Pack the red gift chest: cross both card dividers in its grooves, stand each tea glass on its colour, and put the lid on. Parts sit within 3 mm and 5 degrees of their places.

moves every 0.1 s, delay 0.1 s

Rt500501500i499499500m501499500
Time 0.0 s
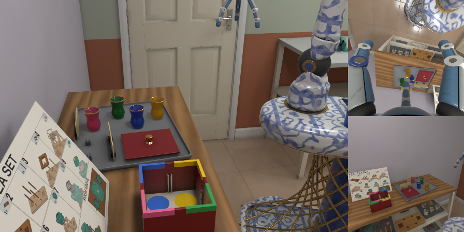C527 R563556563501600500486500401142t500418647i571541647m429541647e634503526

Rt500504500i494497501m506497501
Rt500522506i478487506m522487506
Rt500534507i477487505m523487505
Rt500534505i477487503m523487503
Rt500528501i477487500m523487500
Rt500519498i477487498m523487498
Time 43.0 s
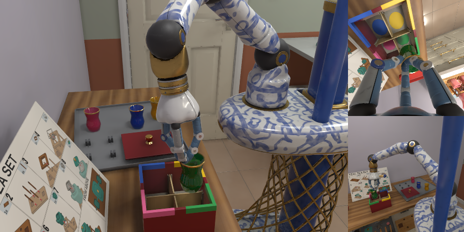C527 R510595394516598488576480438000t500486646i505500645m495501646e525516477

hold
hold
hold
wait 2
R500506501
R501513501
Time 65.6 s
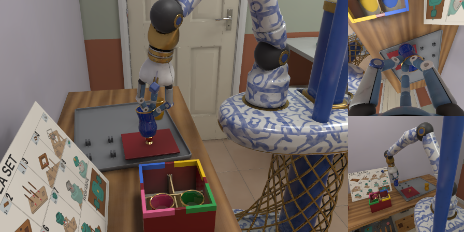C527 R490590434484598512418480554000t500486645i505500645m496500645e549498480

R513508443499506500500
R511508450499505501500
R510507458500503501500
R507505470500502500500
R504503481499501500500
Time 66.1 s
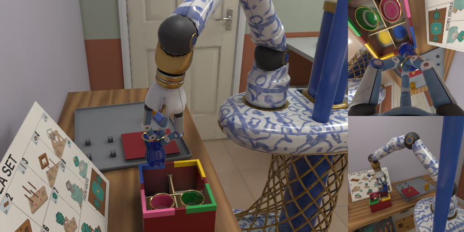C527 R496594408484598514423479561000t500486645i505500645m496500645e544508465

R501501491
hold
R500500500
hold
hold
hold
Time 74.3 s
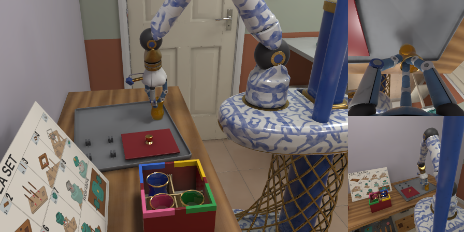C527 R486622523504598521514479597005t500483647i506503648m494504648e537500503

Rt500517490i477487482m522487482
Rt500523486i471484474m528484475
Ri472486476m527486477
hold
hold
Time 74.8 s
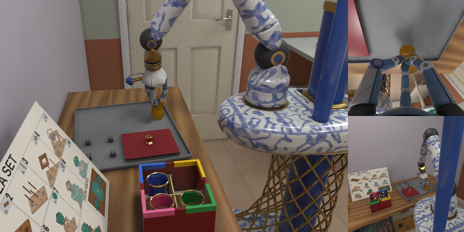C527 R486622523504598521514479597000t500485646i505500646m495500645e537500503

R500495500t500521488
R500488500
R500477500
R501468498
R503463485
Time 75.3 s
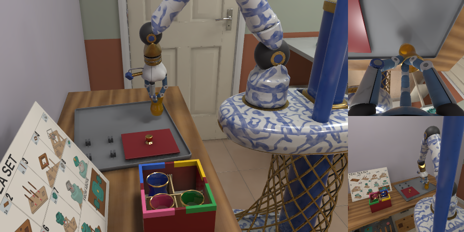C527 R486615523504598520514479597000t500485646i505500646m495501645e540498504

R505462470500501500500
R508466456500502500500
R510472448500502500500
R510478444500503500500
R510481442500503499500
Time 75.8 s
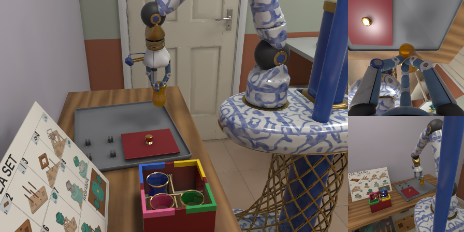C527 R490598504503598521517479596000t500486645i505500646m495501645e553492501

R511483441499503499500
R511485441499504500500
R511488440500504500500
R511491440500503499500
R512494439499503499500
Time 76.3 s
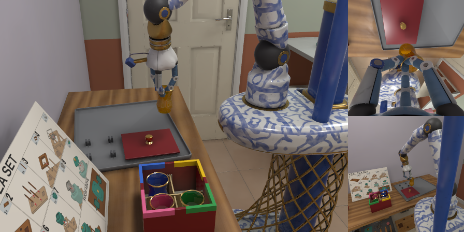C527 R496590470505598521523479595000t500486645i505500646m495501645e556492492

R512496440499504500500
R512499440500504500500
R511502440500503500500
R511505440499503500500
R511506440499503500500
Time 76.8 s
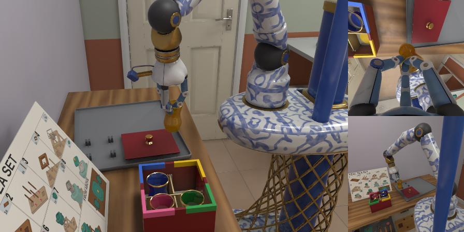C527 R502590439506598521529478593000t500486645i505500646m495501645e551497479

R512507440499503500500
R511508443500503500500
R510508451e490521472
R508506460499501500500
R505504472
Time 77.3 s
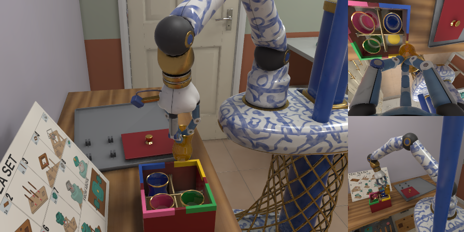C527 R508593413507597521532478592000t500486645i505500646m495501645e547506465

R503502481
R502501491
hold
hold
hold
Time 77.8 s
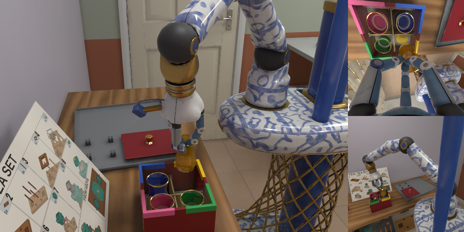C527 R509594406507598520533479592000t500486645i505500646m495501645e546511460

hold
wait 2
R500506500501501499500
R500513499503501499500
R500522499503500498500
R500528499502500499500
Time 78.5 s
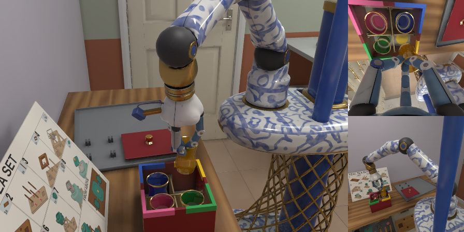C527 R509598406508597522533476591000t500486645i505500646m495501645e544514458

R500532501e498511489
R500533501e500511488
R501531500500500500500e499511490
R500527500e499510490
R500520500e502508491
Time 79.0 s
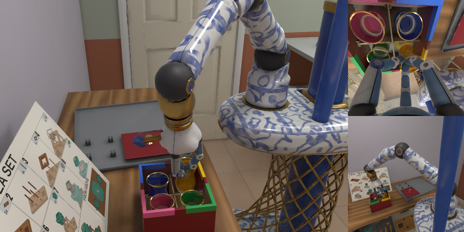C527 R509614406510597524533474591000t500486645i505500646m495501645e543520452

R500514501e503505493
R500510501
R500507500
R500504500
hold
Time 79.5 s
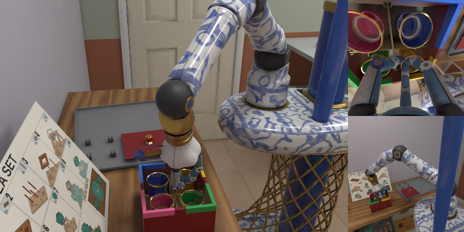C527 R509621406510597524533474591000t500486645i505500646m495501645e544522450

hold
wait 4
Rt500493500i501503500m499502500
Rt500490500
Rt500490500m500502500
Rt500495500
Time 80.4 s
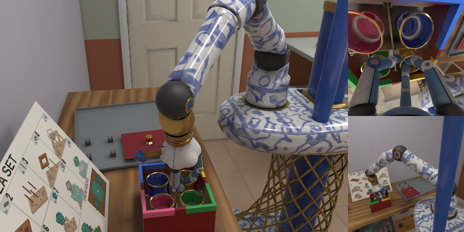C527 R509621406510597524533475591009t500477645i507502646m493503646e544522450

Rt500501500
Rt500506501
Rt500505501
Rt500502501
Rt500499500
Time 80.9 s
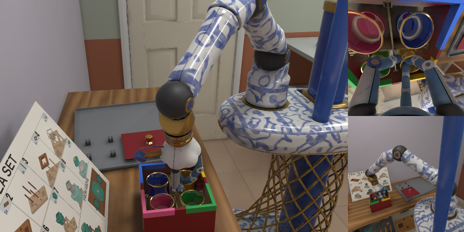C527 R509621406510597524533475591007t500481646i507503646m494503646e544522450

hold
Rt500499500
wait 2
R500496500
R500491500
R499482500
R496476504
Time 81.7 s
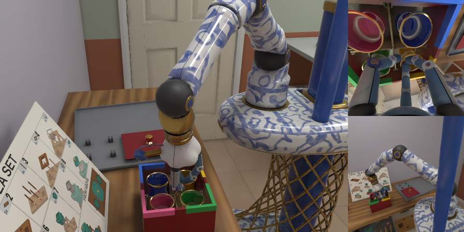C527 R509619406510597524533475591008t500479646i507503646m493503646e544520451

R490476522499501501500
R484481543498503501500
R479485558496505502500
R477489564495507503500
R477497565494508504500
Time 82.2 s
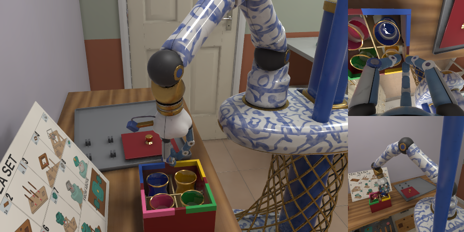C527 R502609424508598518538480590008t500479646i507503646m493503646e546507466

R477505565494508504500
R477512565494509504500
R478518563494509504500
R479522561494508504500
R480523556495507503500
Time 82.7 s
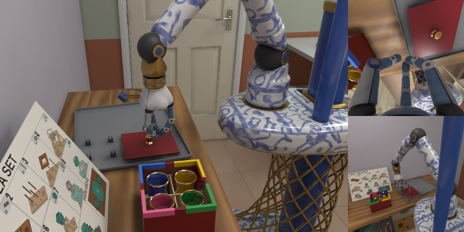C527 R490614457503600506553494585008t500479646i507503646m493503646e543500482

R483521547496505502500
R488518536497503502500
R492513524
R495508515
hold
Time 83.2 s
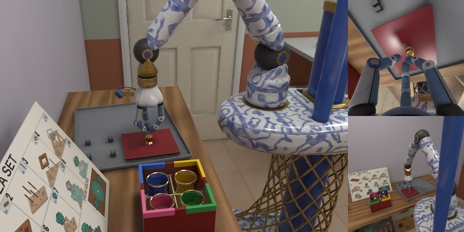C527 R482623476500600499558500581008t500479646i507503646m493503646e536502489

hold
hold
R500500500
R500500501500501500500t500494500i506505500m494504500
hold
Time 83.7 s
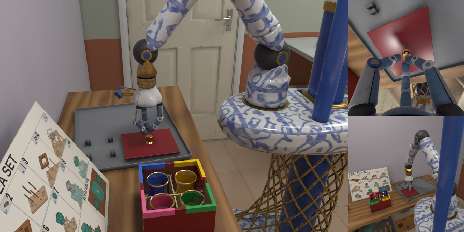C527 R482624477500600500559500581008t500479646i507503646m493503646e536502489

Ri506504500m494504500
Ri506504499m494504499
Ri507504500m493504500
Ri508505501m492505501
Ri507504501m492505501
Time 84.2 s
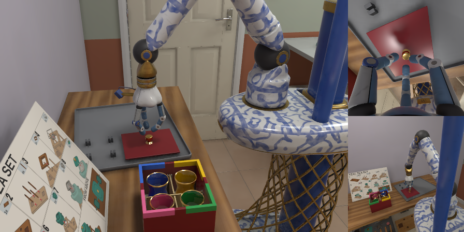C527 R482624478500600500559500581027t500473646i517510646m484509645e536502489

hold
hold
hold
hold
R501505500
R501511500500500499500
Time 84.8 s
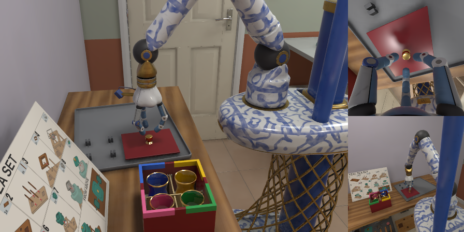C527 R482624478500600500559500581037t500473646i522513646m477513646e536502489

R501516500
R500517500e489508500
R501514500e491507501
R500509500
R500505500
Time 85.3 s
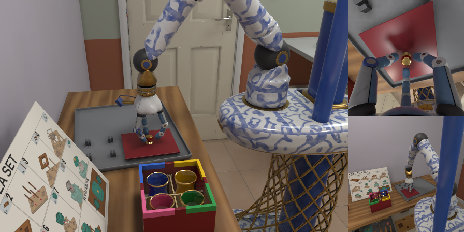C527 R482631477501600500559499581037t500473646i523513646m477514646e532506488

hold
hold
hold
Rt500505500i496498500m504498500
hold
Rt500505500i496498500m504498500
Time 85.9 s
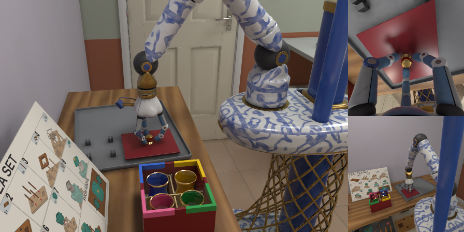C527 R482633477501600500559500581031t500477646i520512647m479512646e531507488

Rt500505500i496497500m504498500
Rt500505500i496497500m504498500
Rt500505500i496497500m504497500
Rt500500501i499500500m504497500
Rt500499500m504497500
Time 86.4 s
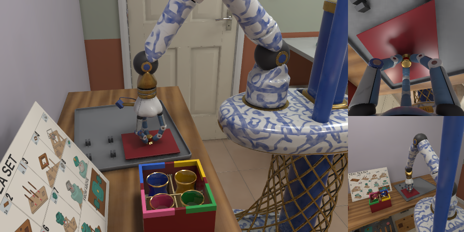C527 R482632477501600500559500581022t500481647i517510647m485509647e531506488

Rt500510495i487492493m511494494
Rt500519490i478487486m519489487
Rt500520489i476486484m521488485
Rt500519490i477486485m520488486
hold
hold
Rm520489487
R500498501
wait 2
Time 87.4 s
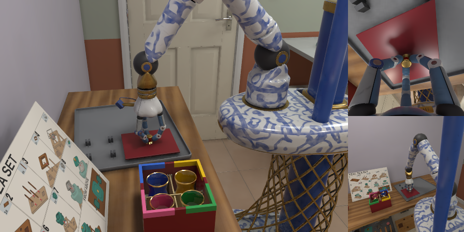C527 R482632478501600500559500581017t500484646i515509646m486508646e531506488

hold
R500495500
R501489500
R501480500
R500472499500499500500
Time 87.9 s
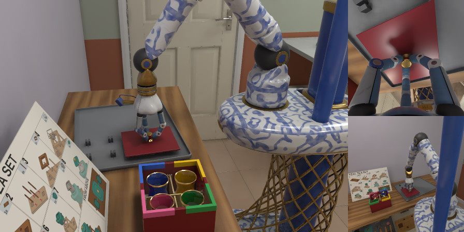C527 R482628478501600500559500581017t500484646i515509646m486508646e534504489

R500461496500495500500
R502455490500490500500t500521489i475483483m523487484
R507458475500483500500t500523487i472482480m526485481
R511467461501478499500t500525485i470480476m528484478
R511477454501475499500
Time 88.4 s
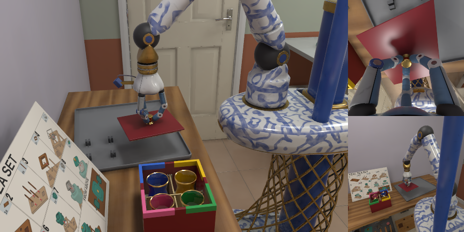C527 R485608468501600500539499592017t500484646i515509646m487508645e545497490

R512484454500475500500
R512489456499475500500m527484479
R512491456499474500500
R511494457500474499500
R511496458500474499500
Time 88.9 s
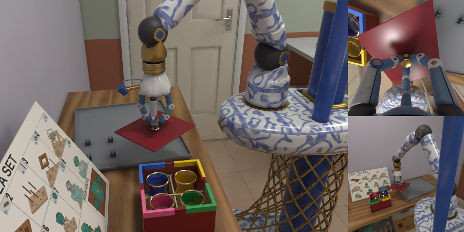C527 R491603445501600501494499600017t500484646i516508646m487508645e547498484

R511497458499474500500
R512497457499474500500
R512498455499475500500
R512500454500475500500
R513501452500475500500
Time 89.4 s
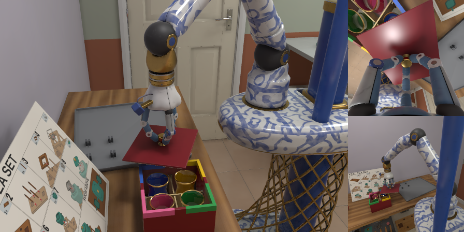C527 R497602425501600501453500588017t500484646i516508646m487508645e545501477

R513501451499476500500e490516479
R512501456499481500500
R510501464499486500500
R508501474499491500500
R505501483499496500500
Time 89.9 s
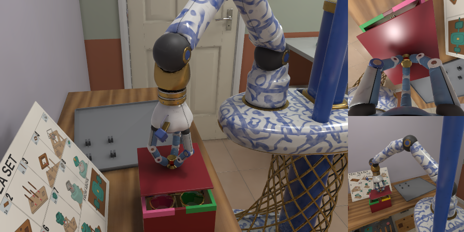C527 R503603402501600501426500567017t500484646i516508646m487508645e542509467

R502500493
R500499498500500500500
hold
hold
hold
hold
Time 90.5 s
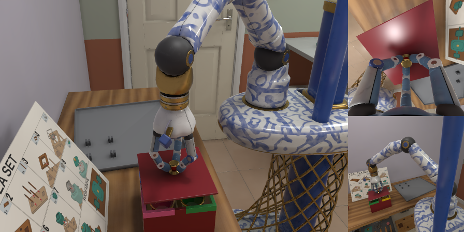C527 R504603399501600501424500565017t500484646i516508646m487508645e541511464

hold
R500500501499500501500
R501503501497501502500
R501504502495502503500
R501504502495502503500
R500504501496501502500
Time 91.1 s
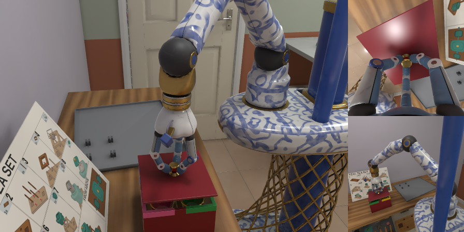C527 R504605400497600496426501567017t500484646i516508646m487508645e543508466

R500504500497501502500
R500505500
R501505501
R501504501
R501502501
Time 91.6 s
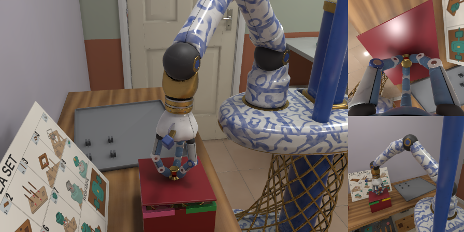C527 R504608400496600493426501568017t500484646i516508646m487508645e543508466

R501500501
R501500502
R500501501501500499500
R499503500502500498500t501525485i469480476m526484480
R499504499503500498500
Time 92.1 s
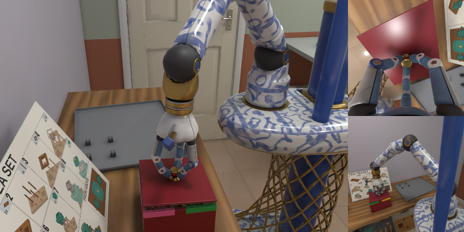C527 R504609400497600494426501568017t500484646i516508646m487508645e542509466

R500504499503500498500t501525485
R500503499t501525485
R499502499501500499500t501525485
Rt501525485
Rt501525485m526484481
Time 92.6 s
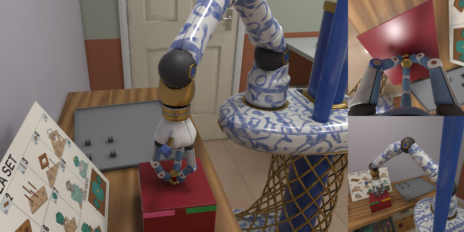C527 R504610400499600498426501568017t500484646i516508646m487508645e541511464

Rt501525485
Rt501525485
Rt501525485
Rt501525485
Rt501525485
Rt501525485
Rt501525484i469480475
Rt501525484
Rt501505496i487492492m506496495
Rt500489499i507504499m493504499
Rt500491497
Rt500491497i507504498m494505498
Rt500494501i507505501m492505501
Rt500498503i503502502m495503502
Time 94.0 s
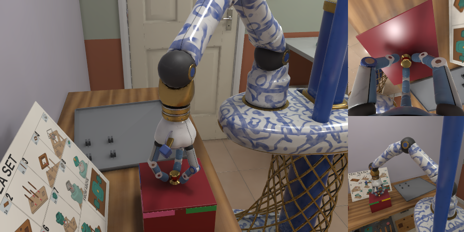C527 R504610400499600498426501568034t500473643i522512644m480512643e541511464

Rt500501503i501501502m498501503
Rt500502502i499500501m500499502
hold
Ri499500500
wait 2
R500492501
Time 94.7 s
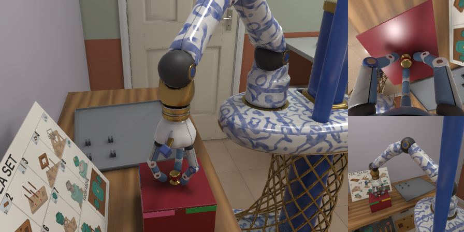C527 R504610400499600498426501568038t500473647i524514646m477513646e541511464

R501481501
R503468501
R507460500
R515456502
R523457503
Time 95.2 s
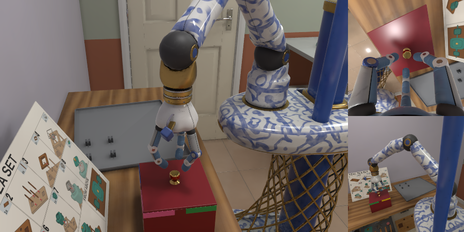C527 R506597400499600497426501568038t500473647i523514646m477513646e546505468

R530461504
R531467504
R525475503
R518483502
R510491501
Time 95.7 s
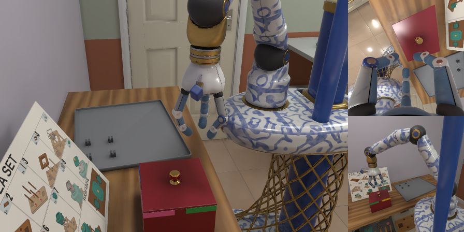C527 R519580402499600497426501567038t500473647i523514646m477513646e555498474

hold
hold
hold
hold
hold
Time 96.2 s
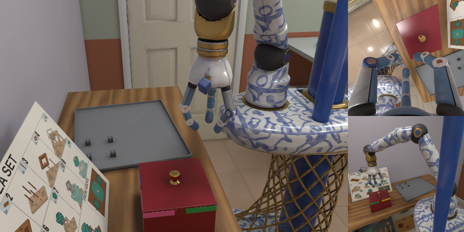C527 R521578402499600498426501568038t500473647i523514646m477513646e556497475

hold
hold
hold
hold
hold
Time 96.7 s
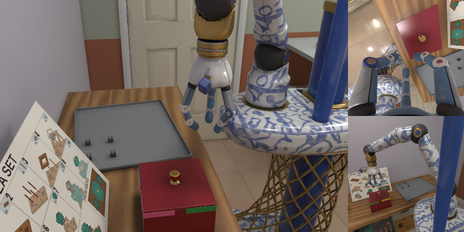C527 R521578402499600498426501568038t500473647i523514646m477513646e556497475

hold
hold
hold
hold
hold
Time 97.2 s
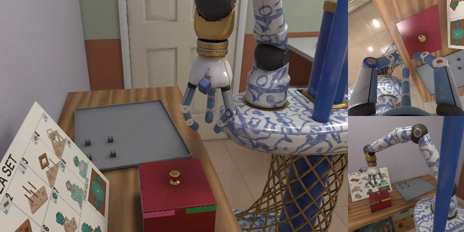C527 R521578402499600498426501568038t500473647i523514646m477513646e556497475

done
